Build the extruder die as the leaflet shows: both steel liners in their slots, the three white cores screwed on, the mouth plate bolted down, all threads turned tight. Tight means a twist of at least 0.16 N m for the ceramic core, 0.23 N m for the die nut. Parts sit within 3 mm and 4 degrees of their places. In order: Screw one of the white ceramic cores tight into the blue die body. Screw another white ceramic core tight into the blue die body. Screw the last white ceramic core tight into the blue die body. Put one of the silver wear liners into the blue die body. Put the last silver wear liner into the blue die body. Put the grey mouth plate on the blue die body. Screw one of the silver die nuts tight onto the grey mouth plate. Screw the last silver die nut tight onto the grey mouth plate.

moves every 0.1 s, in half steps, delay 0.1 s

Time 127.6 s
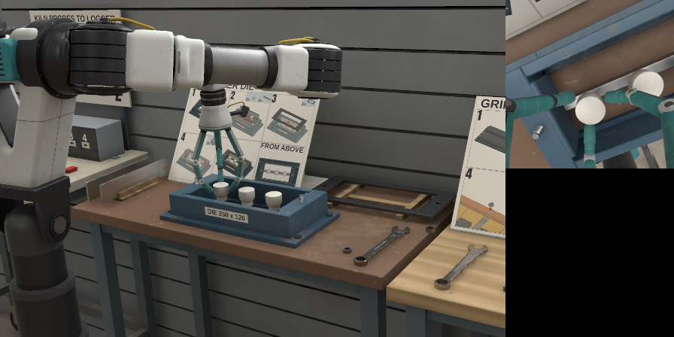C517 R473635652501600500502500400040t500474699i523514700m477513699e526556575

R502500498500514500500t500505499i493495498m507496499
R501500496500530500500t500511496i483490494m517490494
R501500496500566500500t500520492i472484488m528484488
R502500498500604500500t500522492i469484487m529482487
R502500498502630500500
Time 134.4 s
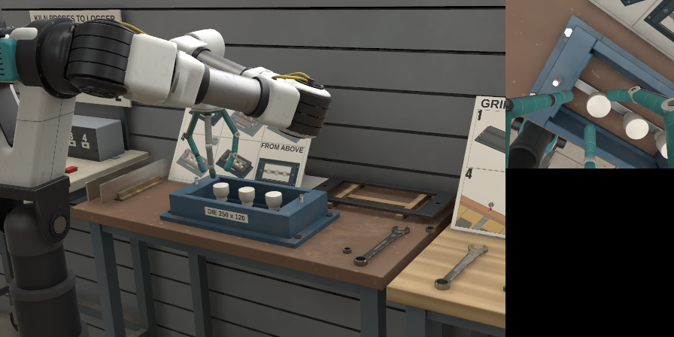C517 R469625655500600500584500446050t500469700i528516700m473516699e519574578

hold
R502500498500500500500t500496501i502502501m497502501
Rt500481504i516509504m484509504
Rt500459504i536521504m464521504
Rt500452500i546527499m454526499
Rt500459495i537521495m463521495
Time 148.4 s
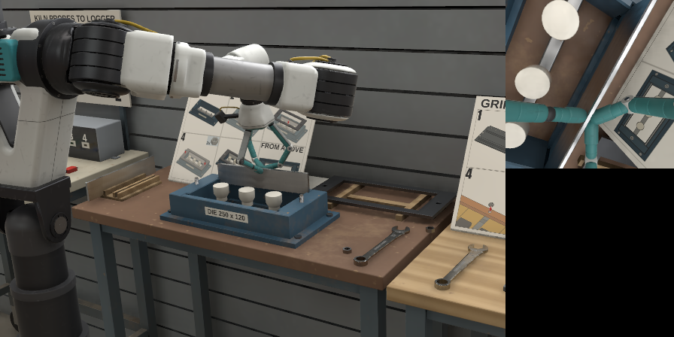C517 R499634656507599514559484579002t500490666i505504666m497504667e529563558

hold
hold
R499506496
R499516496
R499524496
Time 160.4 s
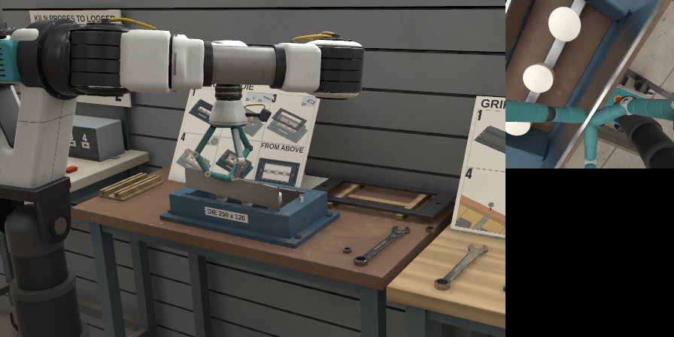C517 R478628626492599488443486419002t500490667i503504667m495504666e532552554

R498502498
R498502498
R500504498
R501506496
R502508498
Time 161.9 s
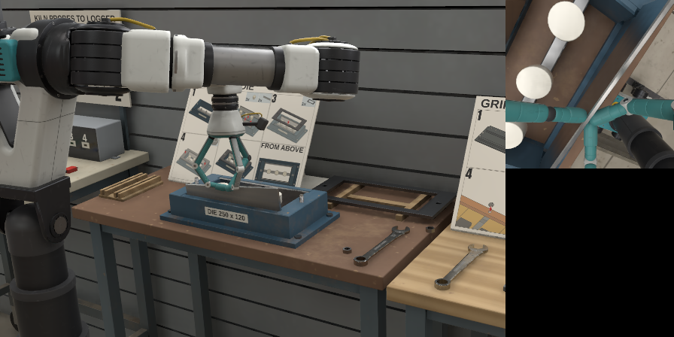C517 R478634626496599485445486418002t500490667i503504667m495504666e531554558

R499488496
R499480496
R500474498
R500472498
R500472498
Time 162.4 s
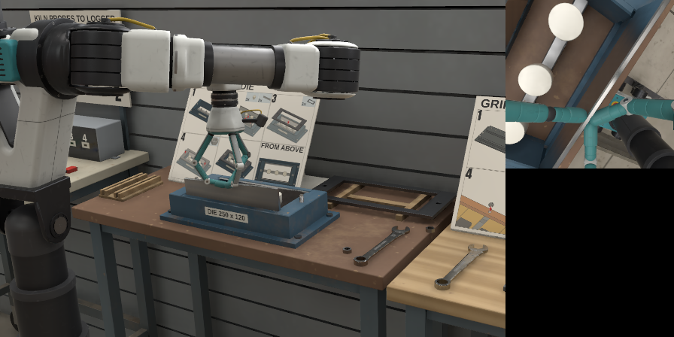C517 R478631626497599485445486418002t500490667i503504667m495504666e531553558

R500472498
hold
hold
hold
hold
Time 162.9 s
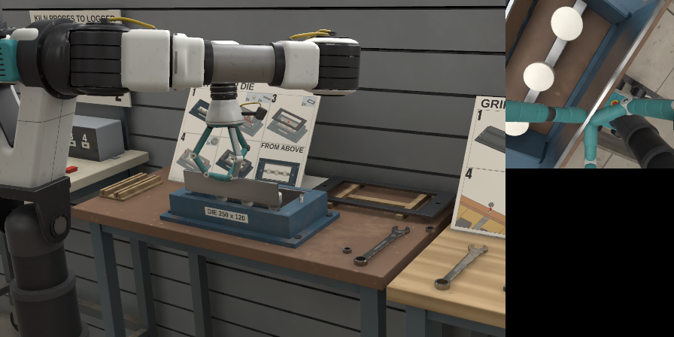C517 R478628626496599485445486418002t500490667i503504667m495504666e531551558

R500496498500500502500
R500498498
R502500498
R502502498500500502500
R502504498
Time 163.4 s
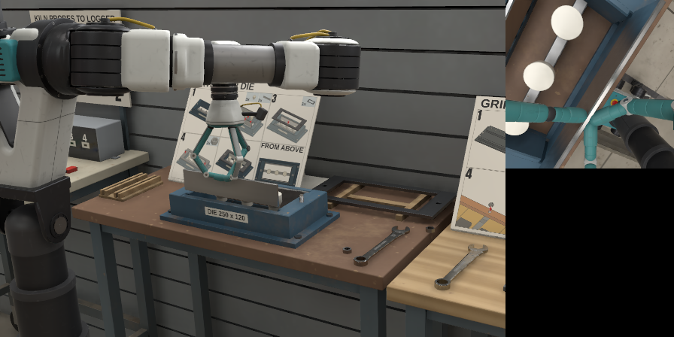C517 R478629626495599485445485418002t500490667i503504667m495504666e531552558

R502506498
R502508498
R500510498
R500510498
R500510498
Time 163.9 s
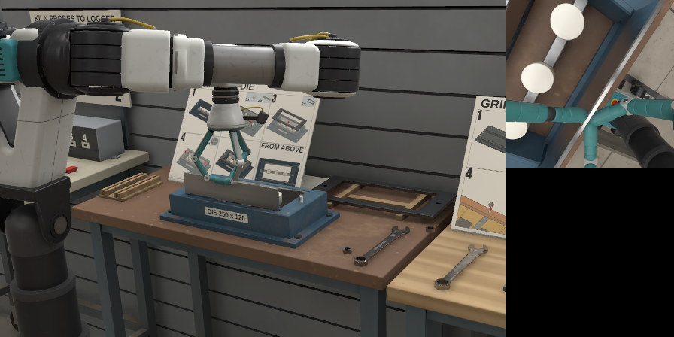C517 R478631626495599485445484418002t500490667i503504667m495504666e531553558

R501512496
R501512496
R501510496
hold
hold
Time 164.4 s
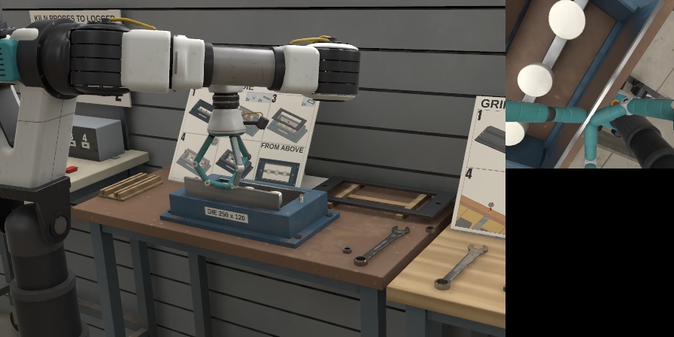C517 R478634626495599485445485418002t500490667i503504667m495504666e531554558

hold
hold
R502506498
R502514498
R500524498
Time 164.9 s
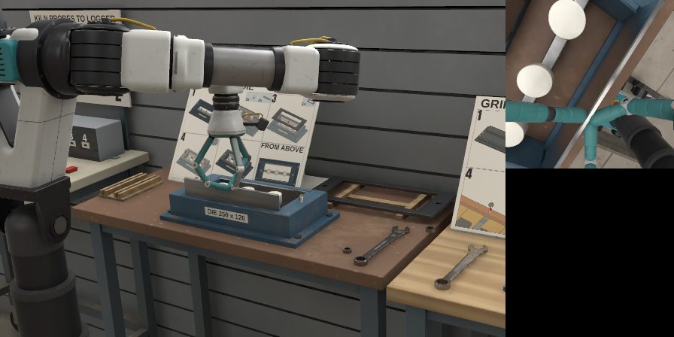C517 R478635626495599485445484418002t500490667i503504667m495504666e531555558

R500524498
R499526496
R501524496
R501516496
hold
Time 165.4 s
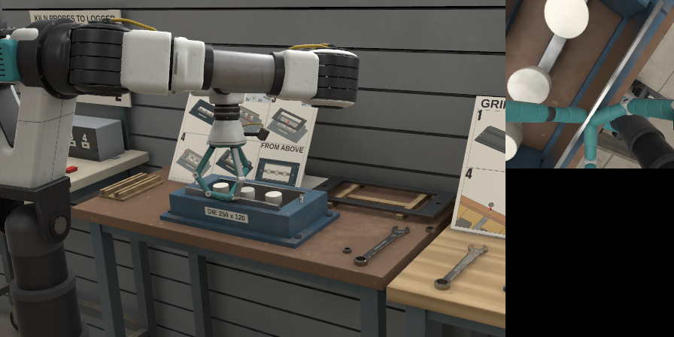C517 R478641626495599485445484418002t500490667i503504667m495504666e531557558

hold
hold
R502500498t500509495i491493494m509494494
Rt500503498i497498498m503498498
Rt500499500i501500500m499500500
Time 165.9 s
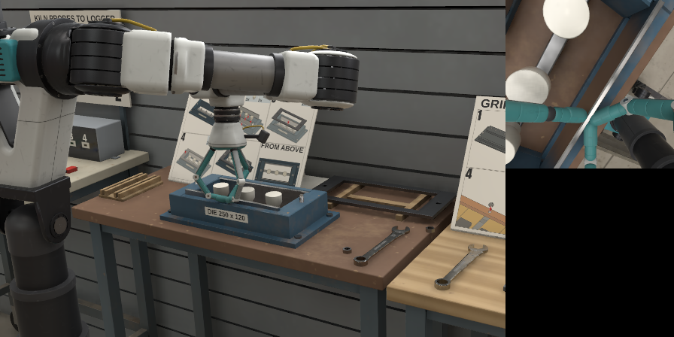C517 R478641626495599485445485418002t500490667i503504667m495504667e530558558

Rt500499500i501501500m499501500
Rt500497500i503502500m497502500
Rt500491501i510505500m492505501
Rt500491501i512505500m490505501
Rt500495500
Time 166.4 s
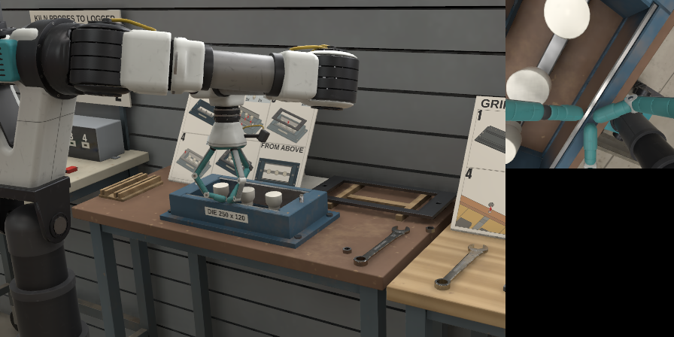C517 R478641626495599485445485418021t500481668i513508667m486509668e530558558

Rt500499500
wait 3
R500496498
R502478498
R506456499504500499500
R518434499513500495500
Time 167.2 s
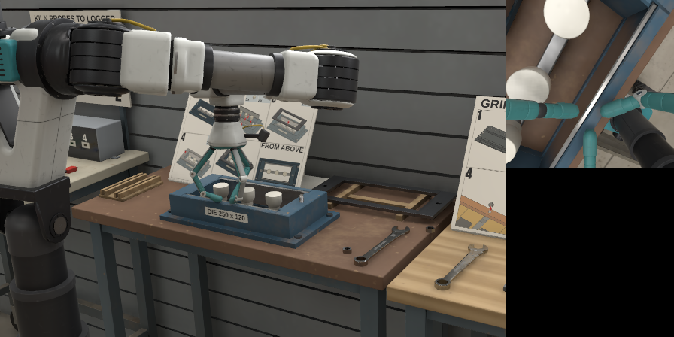C517 R478639626495599485445485418027t500480667i517510668m483510668e531556557

R527422501521500492500
R531428500523500491500
R527444501521500494500e507470472
R518466500
hold
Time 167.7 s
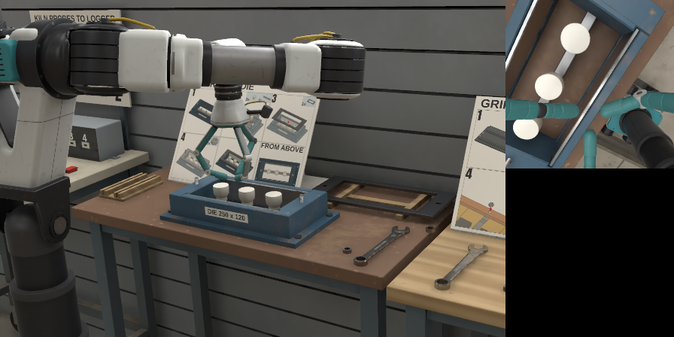C517 R483626628500600498445498417027t500480667i517510668m483510668e533550549

hold
hold
hold
Rt500496504i504502504m496502503
Rt500472518i523513517m477513517
Rt500435523i555532523m444532523
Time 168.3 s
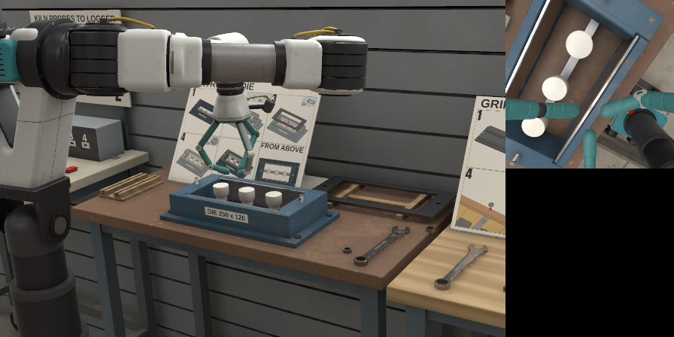C517 R484625628500600500445500417034t500476671i520512671m480512671e533550548

Rt500414510i572542511m428542511
Rt500432495i561535495m440535495
Ri534519490m466519490
Rt500489495
Rm496502498
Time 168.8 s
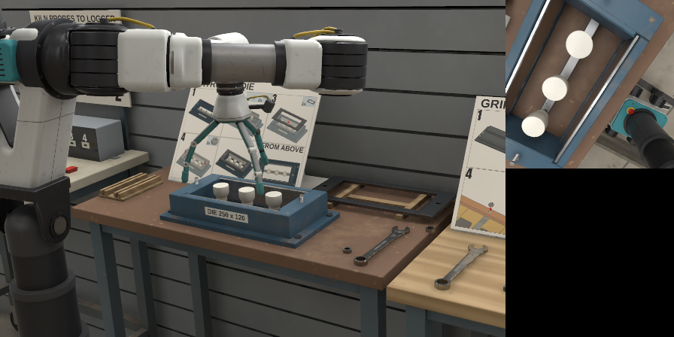C517 R484625628500600500445500417175t500377684i606561683m394561683e533550548

hold
Rt500503503i496498504m504498504
Ri488494507m512494507
Rt500504504i488493507m512493507
Rt500506504i488493506m512493506
Rt500507505i488493506m512493506
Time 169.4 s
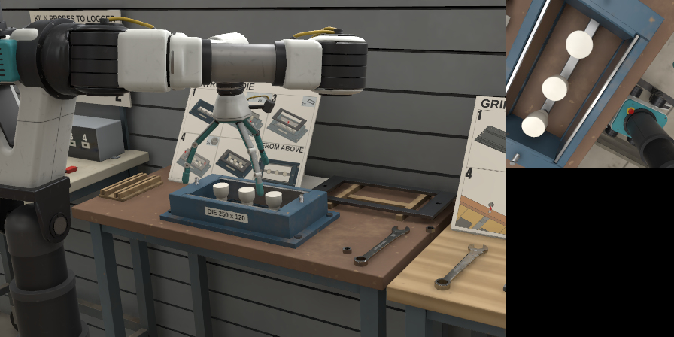C517 R484625628500600500445500417175t500380687i596555689m404556689e533550548

Rt500508505i488493505m512493505
Rt500508505i488493505m512493505
Rt500509505i487493504m512493504
Rt500510505i487493504m513493504
Rt500508503i487493503m513493503
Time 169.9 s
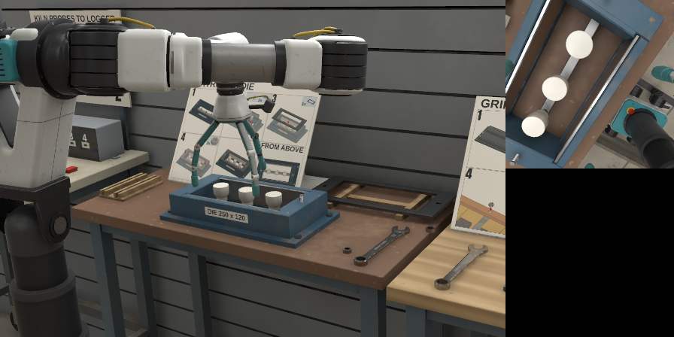C517 R484625628500600500445500417175t500394696i576544698m423544697e533550548

Rt500505502i487493503m513493503
Ri487492502m513493502
Ri487492502m513492502
Ri490494501m510494501
R502496498i493496500m508495500
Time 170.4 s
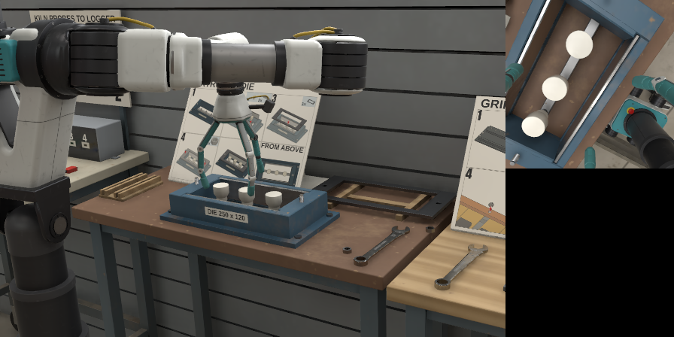C517 R484625628500600500445500417138t500401698i555532702m445532701e533550548

R510480498500504500500i495497499m505497499
R523464504500512500500i496498499m504497499
R557468511502530500500i496498499m504497499
R590486521502546502500i496498499m504498499
R616504528502560502500
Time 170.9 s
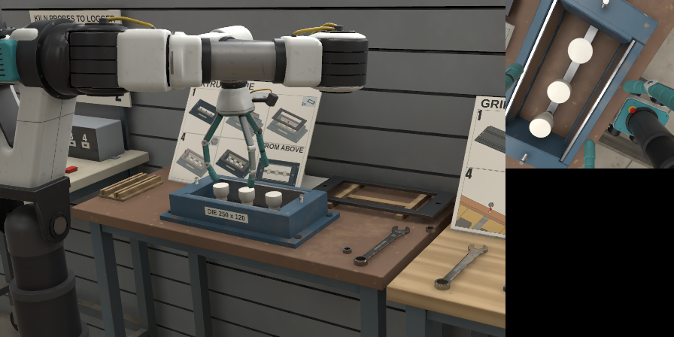C517 R489620630500600500437500422125t500401698i547527700m453527700e533547546

R628514532501566504500
R632518531500568502500
R633520533500570502500
R633520533500570502500
R633518533502570502500e497504529
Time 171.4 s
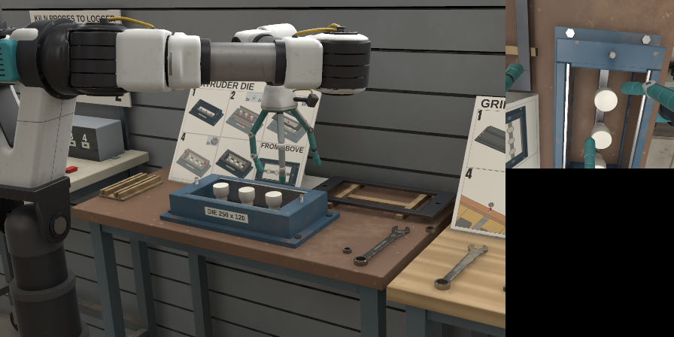C517 R514623637498600501409498459122t500401698i545526700m455526700e533548544

R633520533500568502500e497504535
R634520531500568502500e496504542
R634520531500568502500e494508554
R633518533500570502500e491508561
R633518533500570502500
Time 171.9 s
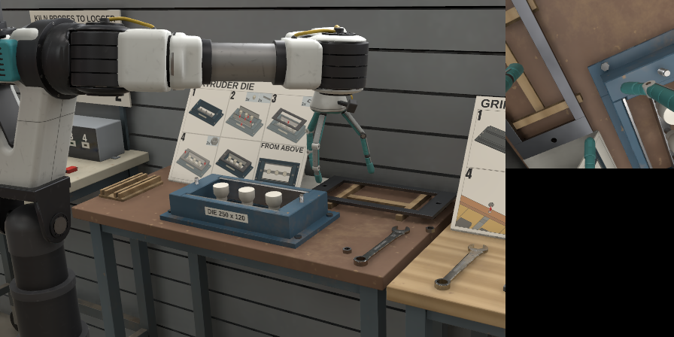C517 R542627644495600502400495507122t500401698i545526700m455526700e533549551

R630520532500568502500
R626524530500564502500
R611532527500558500500
R581542519500542500500
R547546509500526498500
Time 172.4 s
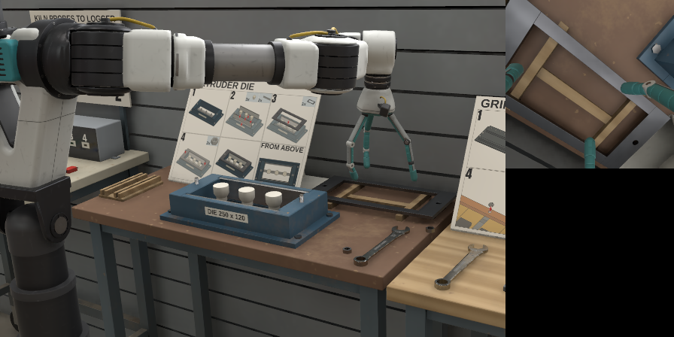C517 R567632651494600503414493551122t500401698i545526700m455526700e529552566

R521536502
hold
hold
hold
hold
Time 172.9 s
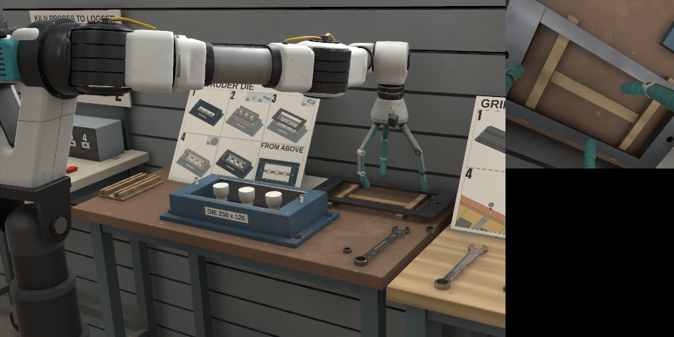C517 R571637652495600504418494557122t500401698i545526700m455526700e528554569

R496516499
R494530501
R493542503
R494546503
R496546501
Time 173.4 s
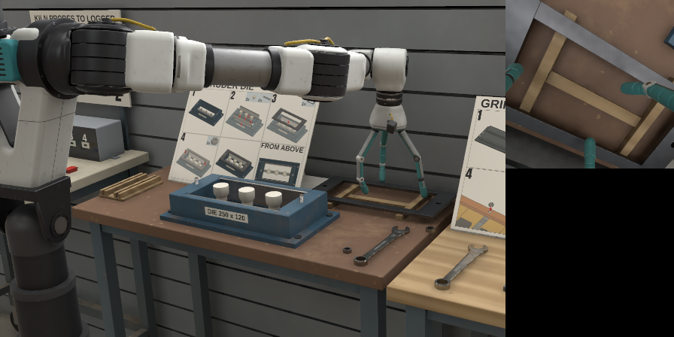C517 R570643653495600504418494557122t500401698i545526700m455526700e527557570

R498542498
R499530496
hold
R500506498
hold
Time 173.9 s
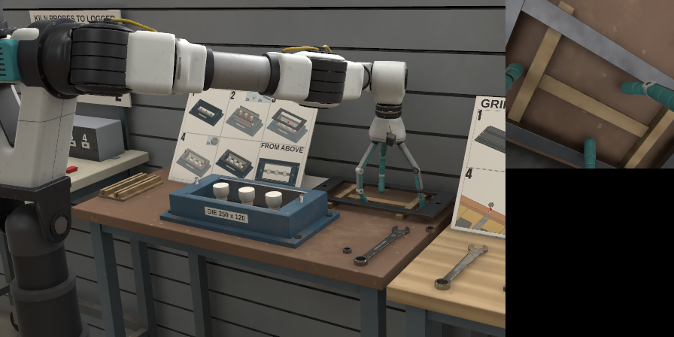C517 R570648653495600504418494557122t500401698i545526700m455526700e526559571

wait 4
Rt500500501
R497500496e495496517
Re495496517
Rt500501500
R499502496t500502500
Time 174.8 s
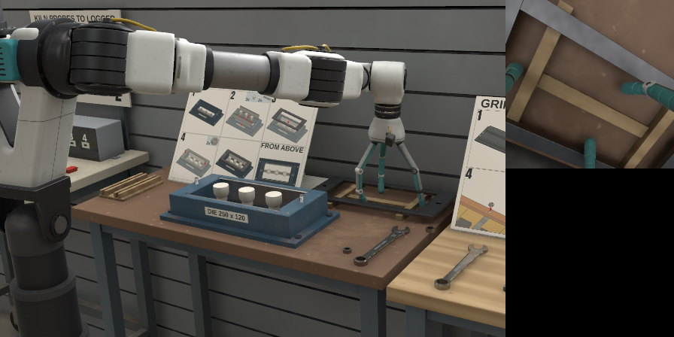C517 R570648653495600503418494557123t500400699i545526700m455526700e526559572

hold
hold
Rt500522501i524514500m476514500
Rt500520501i529517500m471517500
R500500498t500508500i528516499m470517499
Rt500495501i539516495m460517495
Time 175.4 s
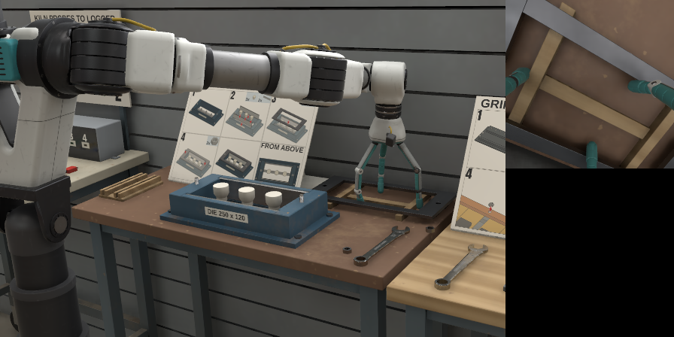C517 R571648653495600504418494557128t500414698i552537703m449536703e526558571

Rt500486498i549520488m449521487
Rt500480493i560525477m438526476
Rt500484493i566527470m433528469
Rt500485493i571528464m427529463
Rt500483492i575528460m424529460
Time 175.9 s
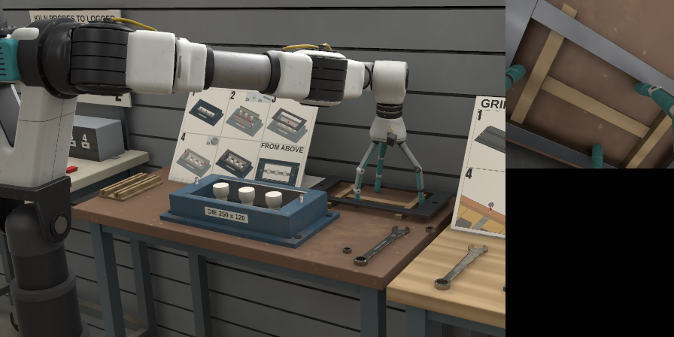C517 R571648653495600504418494557142t500404697i553544706m448544706e526558572

Rt500479491i576527461m423527461
Rt500476490i577526462m422526462
Rt500474488i577525462m421525462
Rt500472487i578524462m421524462
Rt500470486i579524462m420524462
Rt500470485i580524461m420524461
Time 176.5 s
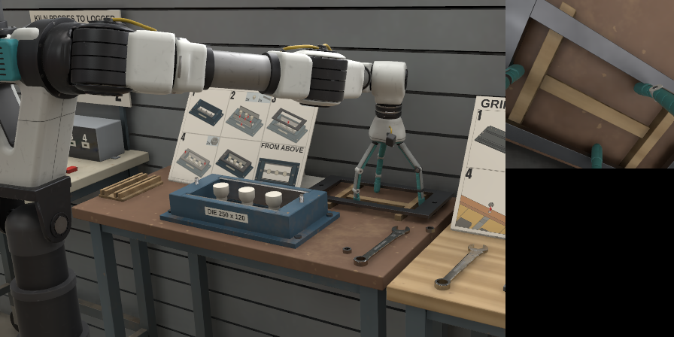C517 R570648653495600504418493557141t500402696i553542704m448541705e526559571

Rt500469485i580523461m419523461
Ri581523461m418523461
Ri582523461m417523461
Ri583523461m416523461
Ri583522461m416523461
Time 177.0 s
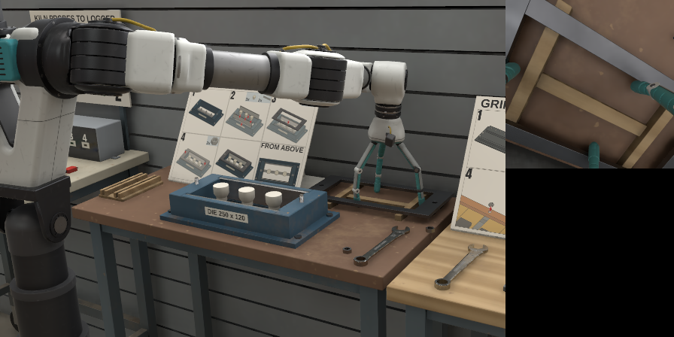C517 R569648654494600505418492557140t500397694i553536705m448536705e526559571

Rm415522460
Ri584521460m415522460
Rm414521460
Ri585520460m414520460
hold
Ri586519460m413519459
hold
hold
hold
Ri586519460
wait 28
R507500493
hold
hold
hold
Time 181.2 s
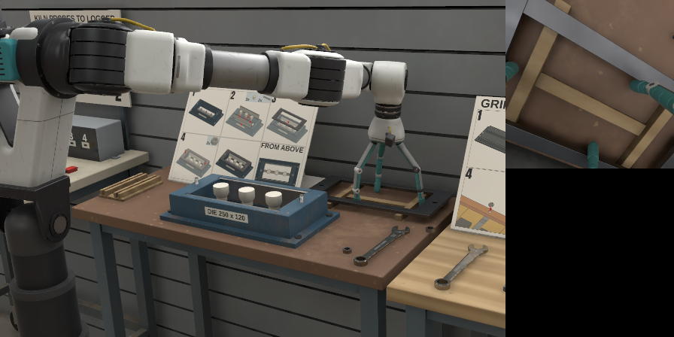C517 R569648654493600505418492557140t500396694i553536704m449535705e526559571

hold
hold
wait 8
R505496493
R505490493
R505476493
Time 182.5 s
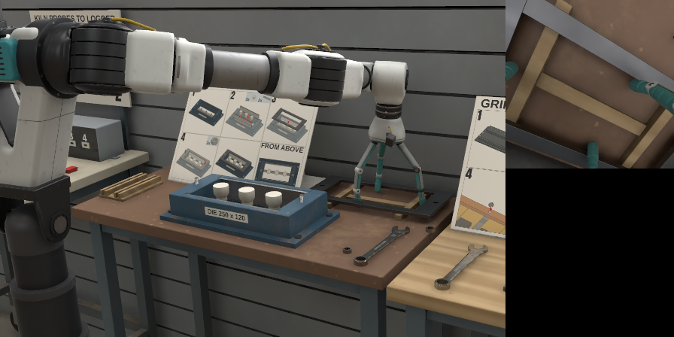C517 R569648654493600505418492557140t500396694i553535704m449535705e526559571

R503458493
R503438493
R500420498m413525459
R495410497
R493406493t500484491
